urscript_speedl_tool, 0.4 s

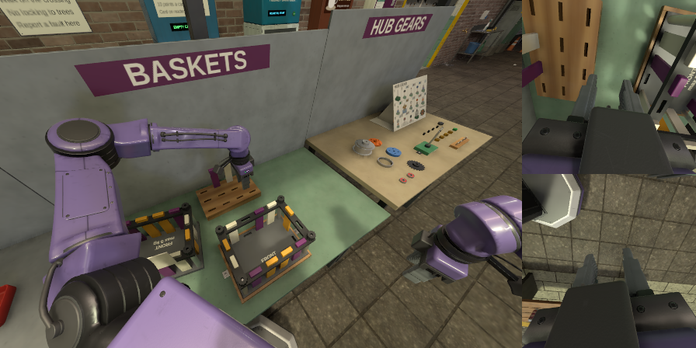R 370 458 136, 0 100 0, 66 0 75, 38. L -69 509 461, 1 100 4, 51 3 -86, 34. Base. Camera 1509, 0 71 71, 100 0 0

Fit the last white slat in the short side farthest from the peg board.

speedl(in_tool([0.000, 0.000, 0.000, 0.00, 0.00, 0.00]), a=5) # right
rq_move(152) # right
speedl(in_tool([-0.001, -0.228, 0.017, 0.00, -0.04, -0.02]), a=5) # left
rq_move(163) # left
set_base([0.000, 0.000, 0.000])
